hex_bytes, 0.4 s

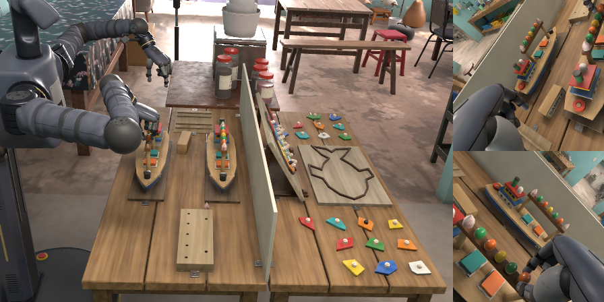R -222 731 1398, 3 100 0, 96 -3 29, 3, tips 16 34 124, 16 60 126, 7 45 63, -10 43 56, -22 42 51. L -235 672 1760, 0 100 0, -84 0 55, 47, tips 15 -4 124, 15 -89 125, 7 -43 74, -10 -40 66, -21 -39 59. Camera 914, 3 48 88, 100 -6 0

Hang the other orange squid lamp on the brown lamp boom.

80380086A800800800FFF800800800800800800800800800800800800800800800800800800800800800845800800800800800800800800800800800800800800800
